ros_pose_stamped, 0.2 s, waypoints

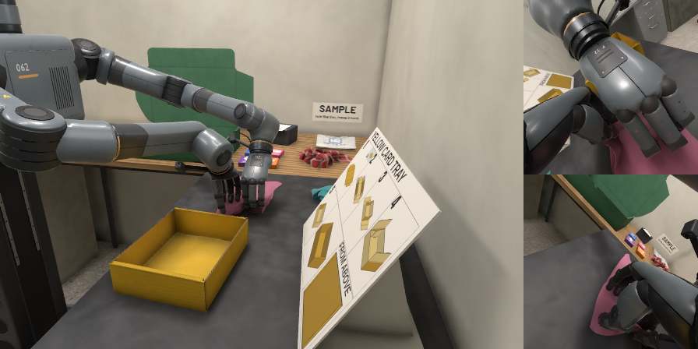R 560 56 19, 7 5 -100, -7 100 5, 43, tips 16 17 124, 26 76 125, 6 77 125, -15 77 121. L 637 41 32, 0 0 -100, -1 100 0, 0, tips 16 -37 125, 24 -53 126, 6 -52 126, -13 -47 121. Base. Camera 803 -809 444, -15 92 -35, 99 16 1
right_pose: {position: {x: 0.5603, y: 0.0555, z: 0.0192}, orientation: {x: -0.033, y: 0.999, z: 0.025, w: 0.034}}
right_gripper: {position: 0.0430}
right_thumb: {thumb_x: 0.0161, thumb_y: 0.0170, thumb_z: 0.1237}
right_index: {index_x: 0.0262, index_y: 0.0764, index_z: 0.1245}
right_middle: {middle_x: 0.0056, middle_y: 0.0766, middle_z: 0.1245}
right_ring: {ring_x: -0.0153, ring_y: 0.0769, ring_z: 0.1214}
left_pose: {position: {x: 0.6371, y: 0.0410, z: 0.0318}, orientation: {x: 0.005, y: -1.000, z: 0.002, w: 0.002}}
left_gripper: {position: 0.0000}
left_thumb: {thumb_x: 0.0162, thumb_y: -0.0371, thumb_z: 0.1248}
left_index: {index_x: 0.0240, index_y: -0.0531, index_z: 0.1257}
left_middle: {middle_x: 0.0056, middle_y: -0.0524, middle_z: 0.1263}
left_ring: {ring_x: -0.0126, ring_y: -0.0472, ring_z: 0.1209}
base: {forward: 0.0000, left: 0.0000, turn_left: 0.000}

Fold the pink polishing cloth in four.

right_pose: {position: {x: 0.5596, y: 0.0550, z: 0.0151}, orientation: {x: -0.032, y: 0.999, z: 0.025, w: 0.033}}
right_gripper: {position: 0.0442}
right_thumb: {thumb_x: 0.0179, thumb_y: 0.0159, thumb_z: 0.1236}
right_index: {index_x: 0.0265, index_y: 0.0764, index_z: 0.1245}
right_middle: {middle_x: 0.0056, middle_y: 0.0764, middle_z: 0.1245}
right_ring: {ring_x: -0.0156, ring_y: 0.0770, ring_z: 0.1214}
left_pose: {position: {x: 0.6374, y: 0.0410, z: 0.0314}, orientation: {x: 0.005, y: -1.000, z: 0.002, w: 0.002}}
left_thumb: {thumb_x: 0.0182, thumb_y: -0.0546, thumb_z: 0.1190}
left_index: {index_x: 0.0230, index_y: -0.0419, index_z: 0.1216}
left_middle: {middle_x: 0.0056, middle_y: -0.0454, middle_z: 0.1230}
left_ring: {ring_x: -0.0129, ring_y: -0.0471, ring_z: 0.1209}
